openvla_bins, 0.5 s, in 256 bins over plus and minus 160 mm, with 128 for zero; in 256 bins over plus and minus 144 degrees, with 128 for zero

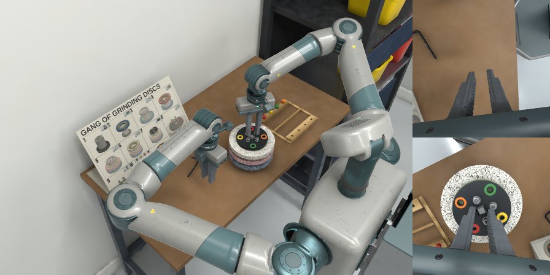R 175 -23 1564, 2 68 74, -97 18 -14, 22. L 7 132 1418, 2 68 73, 72 50 -49, 22. Base. Camera 1275, -2 -68 -73

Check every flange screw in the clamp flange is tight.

117 138 122 127 108 106 45 128 128 128 128 128 128 43 128 128 128
